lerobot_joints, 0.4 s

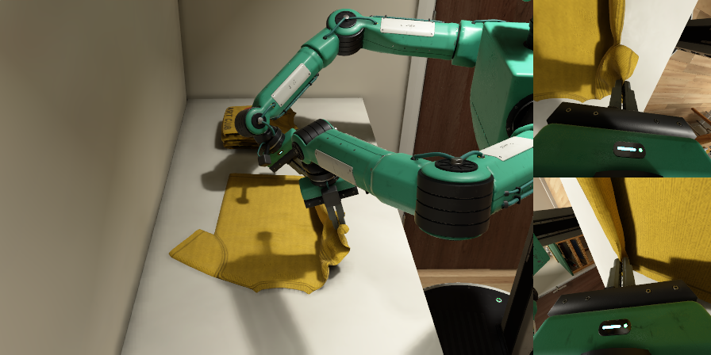R joints 94 7 -120 65 -40 97 -46, 544 -30 36, -71 -5 -70, 70 5 -71, 3. L joints 109 54 -115 115 -69 82 -25, 466 256 100, -28 -5 -96, -94 -17 28, 4. Torso joints 554. Base. Camera 491 1264 862, 11 -83 -54, -99 -12 -1
{"right_j1.pos": 94.3, "right_j2.pos": 7.0, "right_j3.pos": -120.0, "right_j4.pos": 65.2, "right_j5.pos": -39.8, "right_j6.pos": 97.2, "right_j7.pos": -46.1, "right_grip.pos": 3, "left_j1.pos": 108.9, "left_j2.pos": 53.5, "left_j3.pos": -115.4, "left_j4.pos": 114.8, "left_j5.pos": -68.8, "left_j6.pos": 82.5, "left_j7.pos": -24.6, "left_grip.pos": 3, "t1.pos": 553.9, "forward.pos": 0.0, "left.pos": 0.0, "turn_left.pos": 0.0}

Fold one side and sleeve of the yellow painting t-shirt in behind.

{"right_j1.pos": 94.2, "right_j2.pos": 7.0, "right_j3.pos": -120.0, "right_j4.pos": 65.2, "right_j5.pos": -39.8, "right_j6.pos": 97.3, "right_j7.pos": -46.1, "right_grip.pos": 1, "left_j1.pos": 108.5, "left_j2.pos": 54.1, "left_j3.pos": -115.7, "left_j4.pos": 115.9, "left_j5.pos": -70.1, "left_j6.pos": 81.5, "left_j7.pos": -23.5, "left_grip.pos": 1, "t1.pos": 554.0, "forward.pos": 0.1, "left.pos": -0.2, "turn_left.pos": 0.0}
